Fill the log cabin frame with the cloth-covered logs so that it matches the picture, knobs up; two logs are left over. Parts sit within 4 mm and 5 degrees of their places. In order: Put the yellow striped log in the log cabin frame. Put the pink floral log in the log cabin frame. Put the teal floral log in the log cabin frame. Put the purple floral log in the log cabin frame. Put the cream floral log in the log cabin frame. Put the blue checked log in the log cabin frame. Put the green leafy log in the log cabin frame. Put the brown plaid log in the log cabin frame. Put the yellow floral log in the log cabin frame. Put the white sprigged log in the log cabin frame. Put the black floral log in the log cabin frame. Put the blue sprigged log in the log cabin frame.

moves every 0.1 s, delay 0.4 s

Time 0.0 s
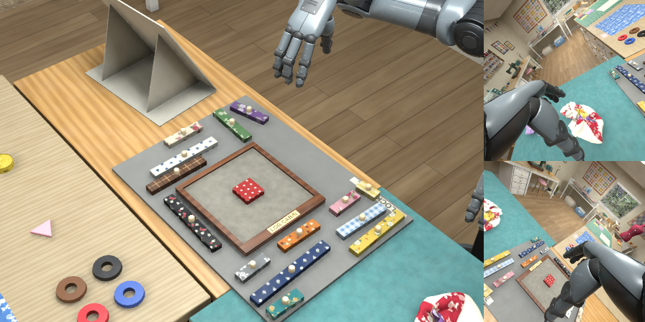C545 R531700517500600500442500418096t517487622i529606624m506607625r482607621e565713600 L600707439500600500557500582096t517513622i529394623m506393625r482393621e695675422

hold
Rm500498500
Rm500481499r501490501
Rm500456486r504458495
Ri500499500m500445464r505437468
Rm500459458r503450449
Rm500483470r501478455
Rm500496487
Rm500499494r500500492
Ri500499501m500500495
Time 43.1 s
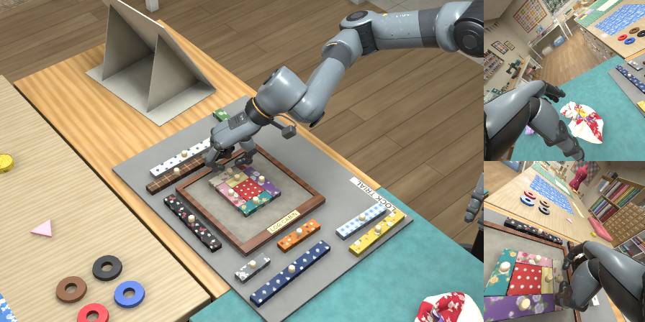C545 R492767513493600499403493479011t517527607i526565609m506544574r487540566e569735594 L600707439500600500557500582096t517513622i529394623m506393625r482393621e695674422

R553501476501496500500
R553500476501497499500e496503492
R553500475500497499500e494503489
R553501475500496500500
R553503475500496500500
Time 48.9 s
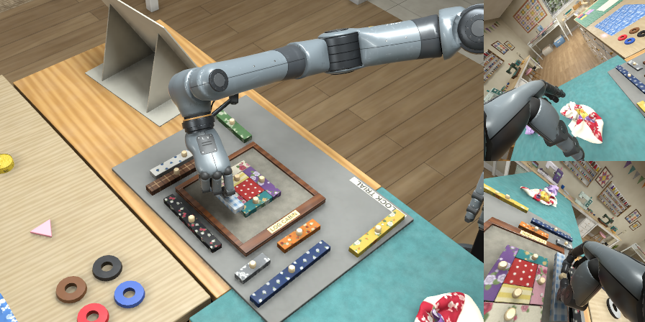C545 R487763491501600494533494406002t517532608i525556609m506545564r486543557e551722558 L600707439500600500557500582096t517513622i529394623m506393625r482393621e695675422

R498513500500496498500
R499515500
R500514500
R502511502
R503506504
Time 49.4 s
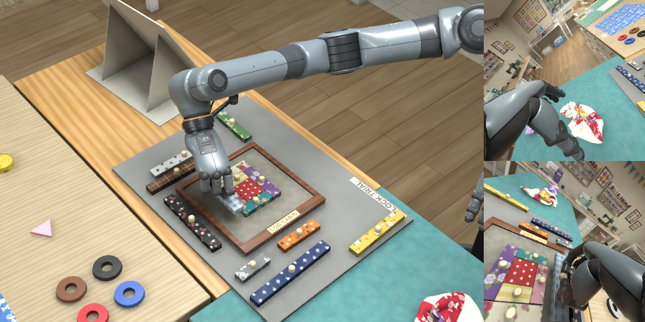C545 R487764491502600494534494406002t517532608i525556609m506544567r487542559e551722557 L600707439500600500557500582096t517513622i529394623m506393625r482393621e695675422

R502503503
R501502501
R501503500
Rt501502499
R500500500t500501500i500499500
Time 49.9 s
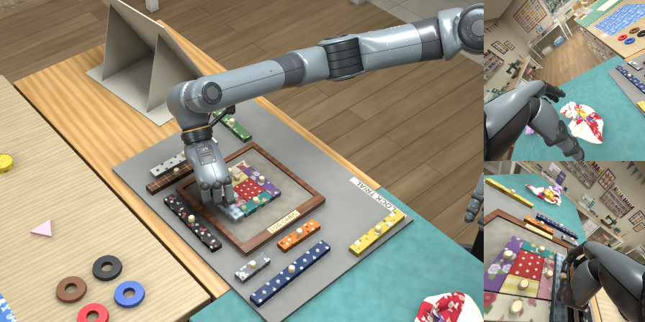C545 R487771492503600494536493407002t517532608i525556609m506544567r487542559e551724555 L600707439500600500557500582096t517513622i529394623m506393625r482393621e695675422

Rt500499500i500501500
R500499500t500499500i500502500
Rt500498500i500502500
Rt500497500i500503500
Rt500495500i500507500m500500501r500500501
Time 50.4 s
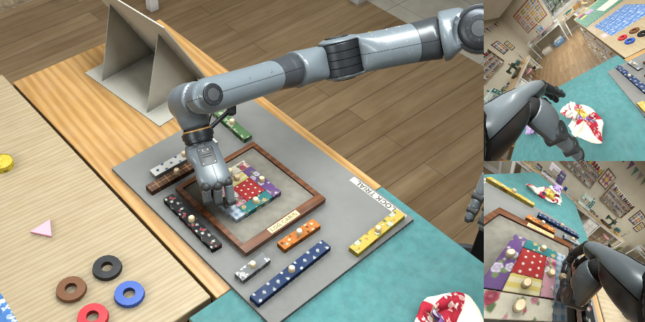C545 R487772492503600494536493407002t517532608i525556610m506544567r487542559e552725556 L600707439500600500557500582096t517513622i529394623m506393625r482393621e695675422

Rm500500504r500499504
Rt500499500m500500506r500499505
R500499500m500500505r500499505
R500493500m500500504
R501487501
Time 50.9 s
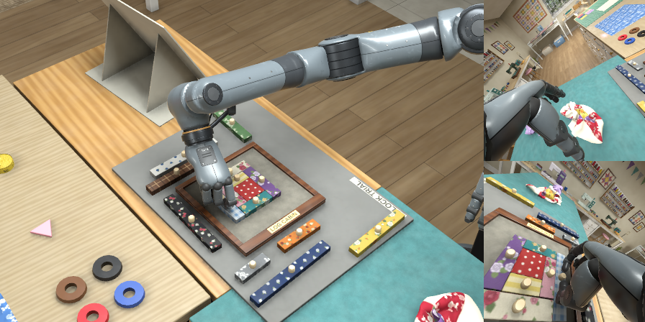C545 R487772492503600494536493407010t517527608i525563609m506544568r487542560e552725556 L600707439500600500557500582096t517513622i529394623m506393625r482393621e695675422

R501484508r500500501
R502486517500501500500
R502491530500502500500
R503497542500502500500
R503500552500503500500e510495544
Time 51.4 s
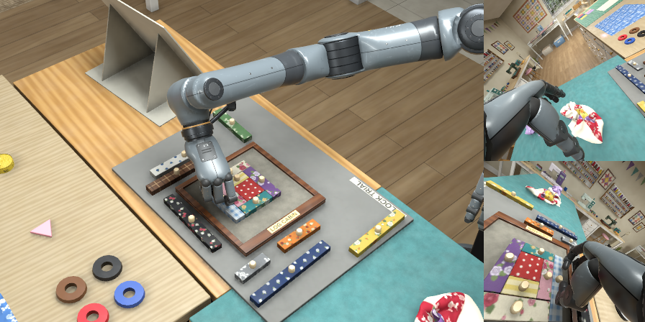C545 R487768493503600494536493407011t517527608i526565610m506544574r487540566e551724556 L600707439500600500557500582096t517513622i529394623m506393625r482393621e695675422

R504500558500503500500
R505500560500503500500
R505500560500503500500
R505502560501503500500
R505504558501503500500
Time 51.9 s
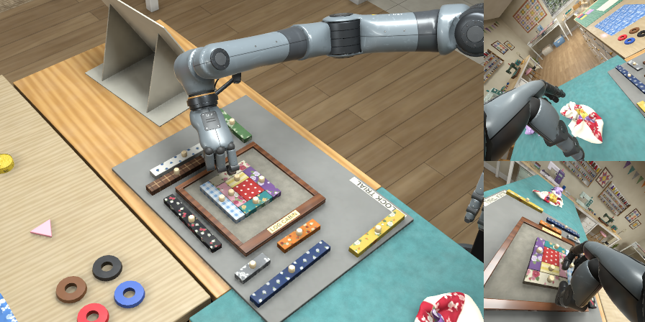C545 R488765514502600494532494405011t517527608i526565610m506544575r487540566e554723574 L600707439500600500557500582096t517513622i529394623m506393625r482393621e695675422

R504507549500503500500
R503508537500502500500
R501506523
R500503512501501499500
R501502505e501496502
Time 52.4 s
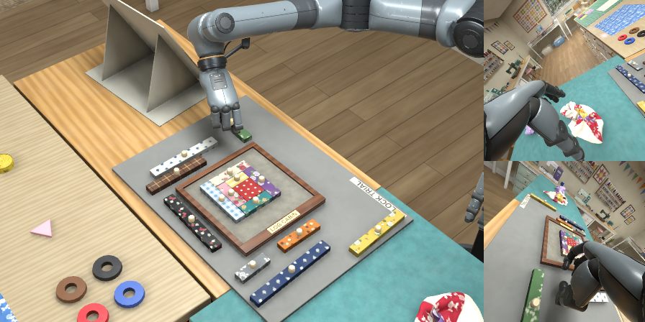C545 R491766546501600494526494404011t517527608i526565610m506544575r487540566e563719595 L600707439500600500557500582096t517513622i529394623m506393625r482393621e695675422

hold
hold
hold
hold
R500506501
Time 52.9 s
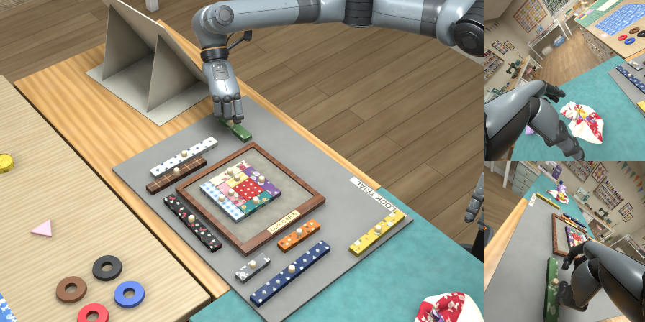C545 R491768556501600495524495403011t517527608i526565610m506544575r487540566e566719599 L600707439500600500557500582096t517513622i529394623m506393625r482393621e695674422

R501512502
R501513502
R500511501t500503500i500496500
R500508500t500505500i499494500
R500505499
Ri499494499
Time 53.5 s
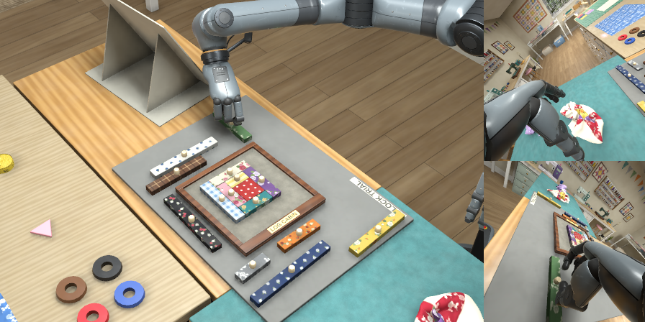C545 R491771556501600495524495403011t517527608i526565610m506544575r487540566e567720599 L600707439500600500557500582096t517513622i529394623m506393625r482393621e695674422

R500500500i499494499
Rt500496500i499494500
Rt500499499i500499499
Rt501503498i500498498m500500498r500500498
Rt501507497i500497497m500500497r500500497
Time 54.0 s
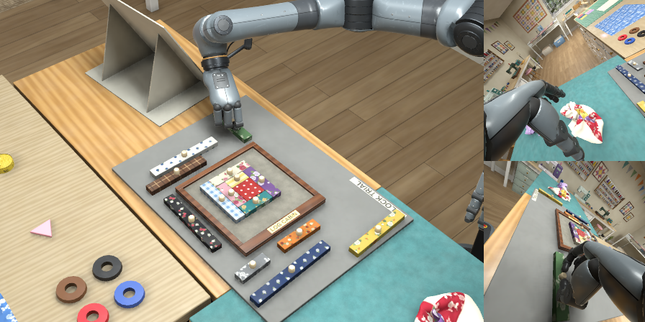C545 R491774556501600495524495403003t517531608i525559609m506544575r487540566e567721599 L600707439500600500557500582096t517513622i529394623m506393625r482393621e695674422

Rm500500497
R501496500t501507498i500494497m500500497r500500497
R501492500m500500497r500500497
R500488500m500500497
R500485499500501500500m500500497r500500497
